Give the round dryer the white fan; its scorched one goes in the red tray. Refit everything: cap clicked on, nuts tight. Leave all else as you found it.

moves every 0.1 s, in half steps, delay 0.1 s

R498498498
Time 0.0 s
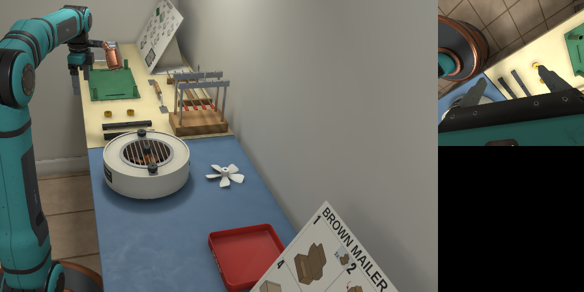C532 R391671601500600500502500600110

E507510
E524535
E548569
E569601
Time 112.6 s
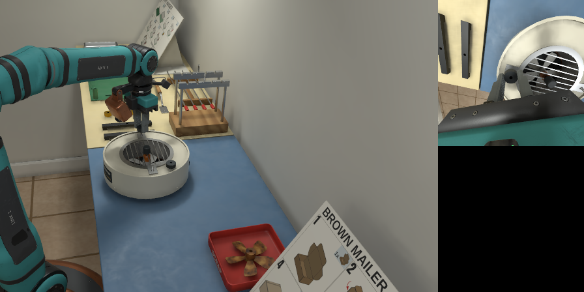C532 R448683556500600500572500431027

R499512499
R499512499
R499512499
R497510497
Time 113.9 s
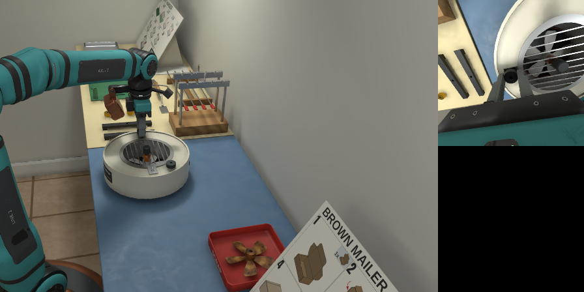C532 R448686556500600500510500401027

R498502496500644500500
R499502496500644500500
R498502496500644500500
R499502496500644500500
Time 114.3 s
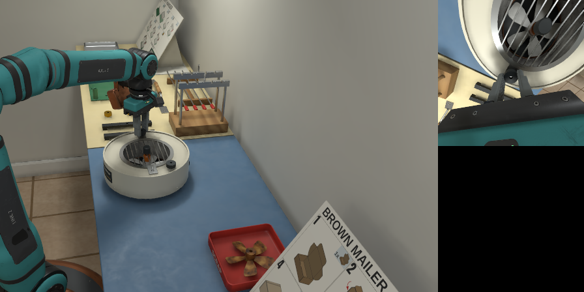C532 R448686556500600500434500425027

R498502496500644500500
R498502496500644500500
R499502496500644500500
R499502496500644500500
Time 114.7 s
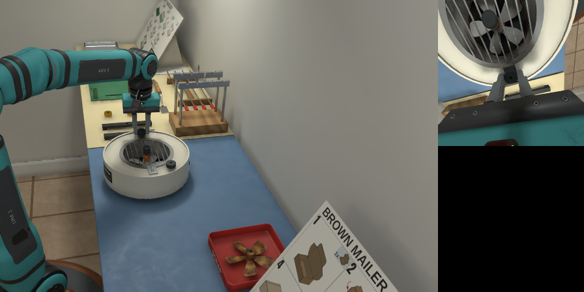C532 R448686556500600500400500498027

R498502496500644500500
R499502496500644500500
R498502496500644500500
R497502497500644500500
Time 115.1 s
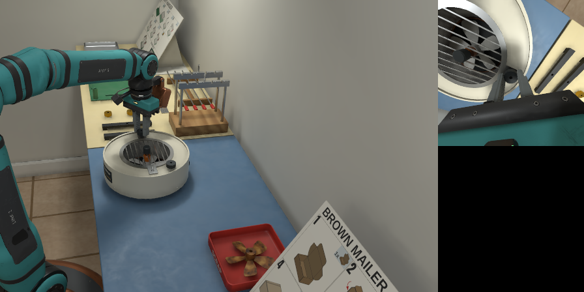C532 R448686556500600500431500572027

R498502496500644500500
R497502496500644500500
R497502497500644500500
R498502496500644500500
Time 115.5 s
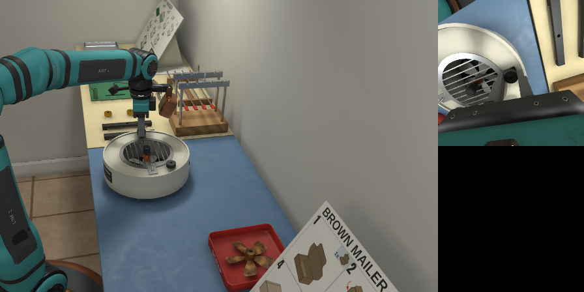C532 R448686556500600500507500600027

R497502496500644500500
R497502497500644500500
R498502497500644500500
R497502497500644500500
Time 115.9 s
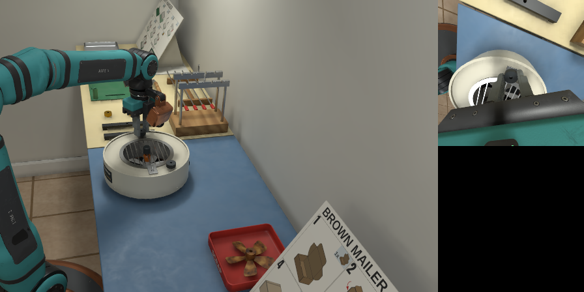C532 R448686556500600500578500562027

R497502498500644500500
R499502497500630500510
R498502498500552500500
R498500498500464500500
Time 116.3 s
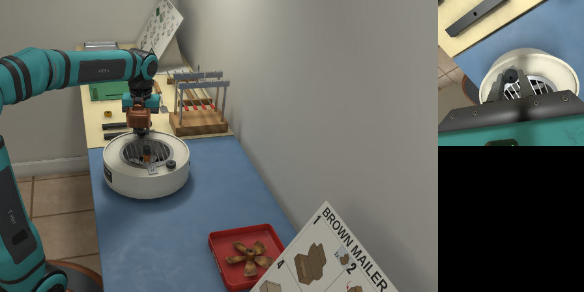C532 R448687556500600500599500489037

R498496498500394500500
R498496498500366500500
R498496498500358500500
R498498499500356500500
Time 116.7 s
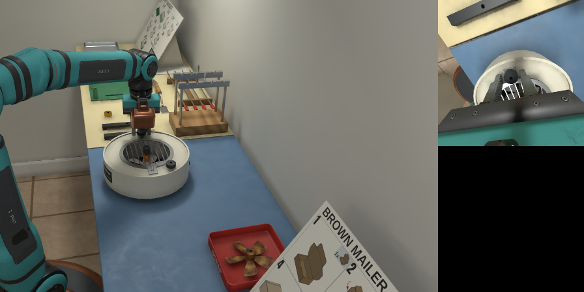C532 R448687556500600500591500541037

R498498499500356500500
R499498499501358499500
R498496497502358499500
R497496497502358499500
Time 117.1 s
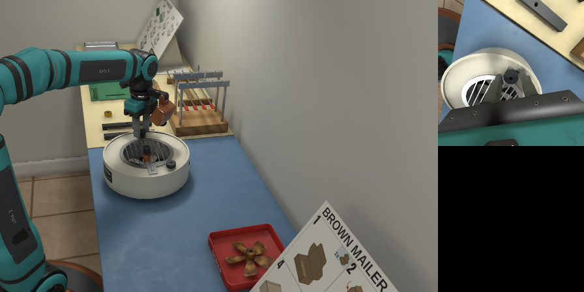C532 R448687556500600500531500595037

R498496498500356500500
R498498498500358500500
R498498498500358500500
R499498497500358500500
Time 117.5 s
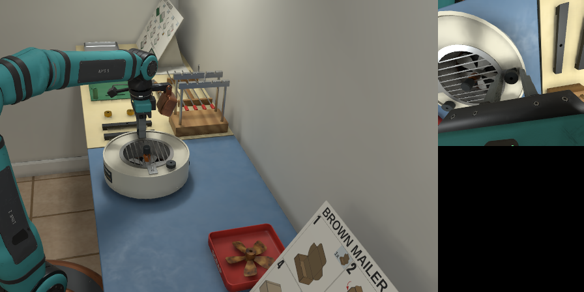C532 R448687556500600500451500587037

R498498499500356500500
R499498499500356500500
R499498498500358500500
R499498498501358502500
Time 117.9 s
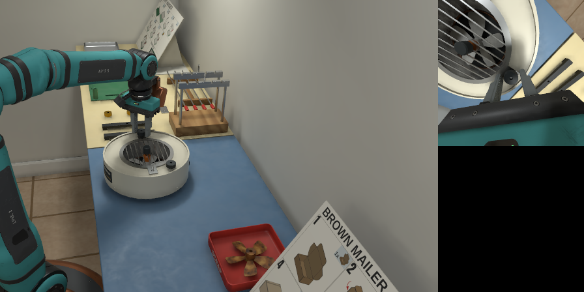C532 R448687556500600500402500522037

R498498498500358502500
R498498498500358500500
R498496499500358500500
R498496499500358500500
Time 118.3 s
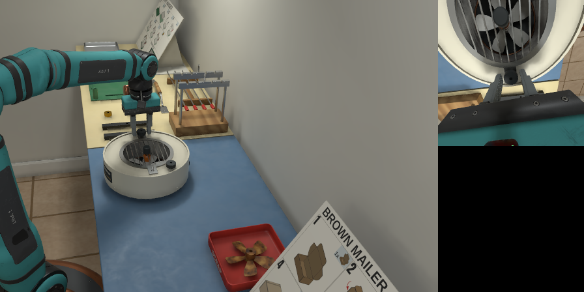C532 R448687556500600500418500443037

R498498499500358500500
R499498498500356500500
R499498498500356500500
R498498499500358500500
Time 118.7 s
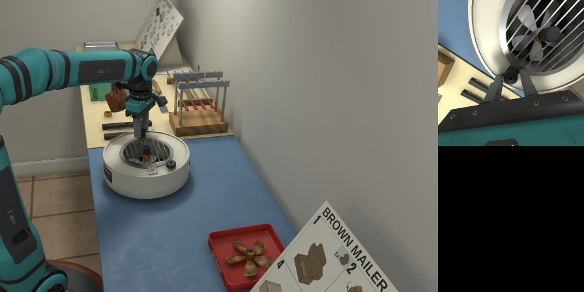C532 R448687556500600500486500401037

R498498498500358500500
R498498498500366500500
R498496499498402499500
hold
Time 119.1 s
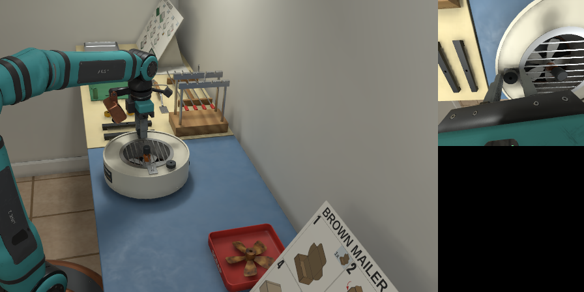C532 R448687556500600501562501421037

hold
hold
hold
R497498497500546500480
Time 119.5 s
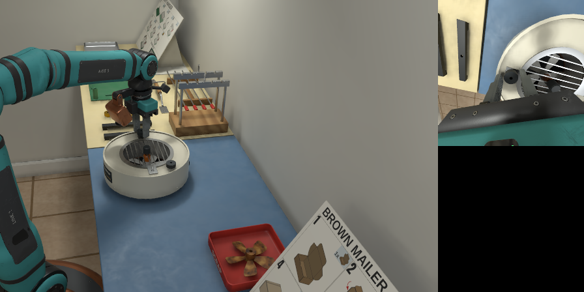C532 R448687556500600500572500431037

R497498497500592500500
R499498499500628500500
R499498497500640500500
R499498497502642501500
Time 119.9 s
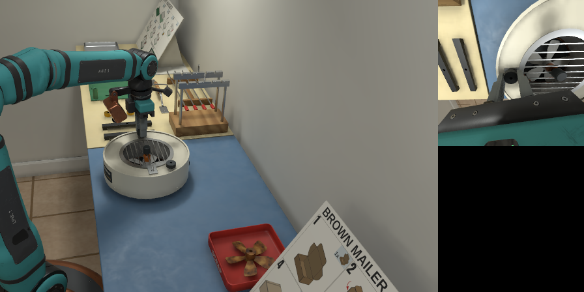C532 R448687556500600500530500405027

R498498498502644500500
R498498496500644500500
R499498496500644500500
R498498496502642499500
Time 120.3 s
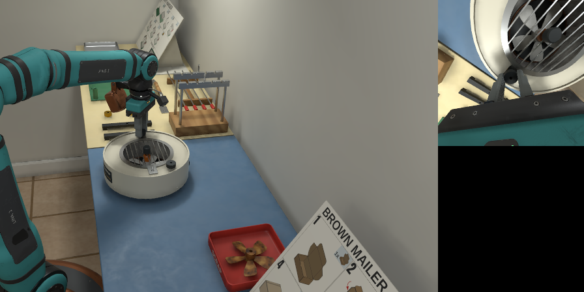C532 R448687556500600500450500413027

R498498497502642499500
R498498496501642499500
R498498496500642500500
R499498496500644500500
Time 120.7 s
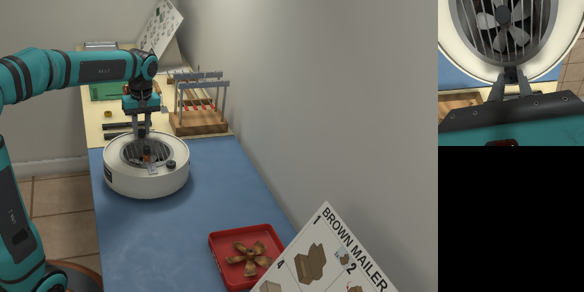C532 R448687556499600500402500478027

R498498496500644500500
R498498496500644500500
R499498496500642500500
R498498497500642500500
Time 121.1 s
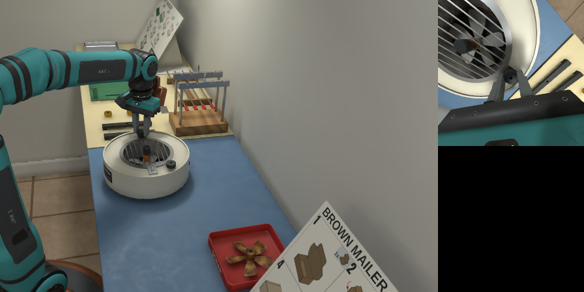C532 R448687556500600501418499558027

R497498497500642500500
R498498496500642500500
R497498496500642500500
R497498497500642500500
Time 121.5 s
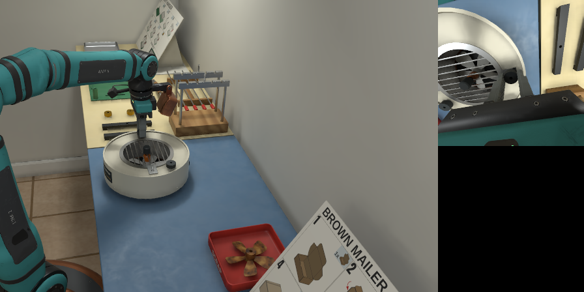C532 R448687556500600501487499599027

R498498496500644500500
R497498496500644500500
R497498497500644500500
R498498497500642500500
